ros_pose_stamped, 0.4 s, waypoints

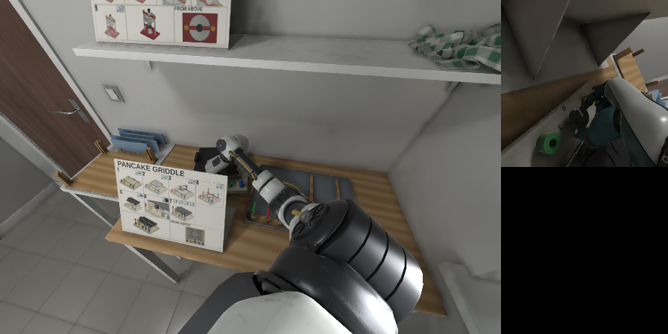R 514 -363 917, 16 -8 -98, 45 89 0, 15, tips 17 26 124, 17 69 125, 6 45 63, -10 43 56, -22 42 51. Base. Head -49 46. Camera 45 -66 1556, 46 -52 -72, -75 -66 0
pose: {position: {x: 0.5138, y: -0.3629, z: 0.9169}, orientation: {x: 0.231, y: 0.969, z: -0.021, w: 0.089}}
gripper: {position: 0.0154}
thumb: {thumb_x: 0.0169, thumb_y: 0.0262, thumb_z: 0.1242}
index: {index_x: 0.0167, index_y: 0.0686, index_z: 0.1254}
middle: {middle_x: 0.0063, middle_y: 0.0446, middle_z: 0.0629}
ring: {ring_x: -0.0100, ring_y: 0.0432, ring_z: 0.0559}
little: {little_x: -0.0220, little_y: 0.0422, little_z: 0.0507}
base: {forward: 0.0000, left: 0.0000, turn_left: 0.000}
head: {pan: -0.850, tilt: 0.800}

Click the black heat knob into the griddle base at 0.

pose: {position: {x: 0.5145, y: -0.3645, z: 0.9094}, orientation: {x: 0.214, y: 0.972, z: -0.015, w: 0.091}}
gripper: {position: 0.0002}
thumb: {thumb_x: 0.0188, thumb_y: 0.0536, thumb_z: 0.1150}
index: {index_x: 0.0194, index_y: 0.0412, index_z: 0.1152}
middle: {middle_x: 0.0063, middle_y: 0.0446, middle_z: 0.0628}
ring: {ring_x: -0.0102, ring_y: 0.0425, ring_z: 0.0562}
little: {little_x: -0.0216, little_y: 0.0422, little_z: 0.0508}
